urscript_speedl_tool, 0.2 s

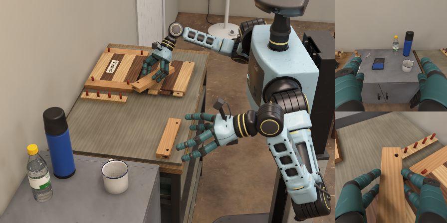R -80 1118 1738, -48 70 -54, -75 0 66, 38, tips 19 -27 131, 19 27 131, -19 29 131, -19 -29 131. L 46 815 968, -91 38 17, 19 4 98, 112, tips 19 66 131, 19 -66 131, -19 -66 131, -19 66 131. Base. Camera 1222, -1 60 80, 100 1 0

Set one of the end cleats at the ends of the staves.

speedl(in_tool([0.007, -0.006, 0.009, -0.12, 0.00, 0.13]), a=5) # right
rq_move(168) # right
set_thumb([0.000, 0.000, 0.000]) # right
set_index([0.000, 0.000, 0.000]) # right
set_middle([0.000, 0.000, 0.000]) # right
set_ring([0.000, 0.000, 0.000]) # right
speedl(in_tool([0.000, 0.000, 0.000, 0.00, 0.00, 0.00]), a=5) # left
rq_move(0) # left
set_thumb([0.000, 0.000, 0.000]) # left
set_index([0.000, 0.000, 0.000]) # left
set_middle([0.000, 0.000, 0.000]) # left
set_ring([0.000, 0.000, 0.000]) # left
set_base([0.000, 0.000, 0.00])
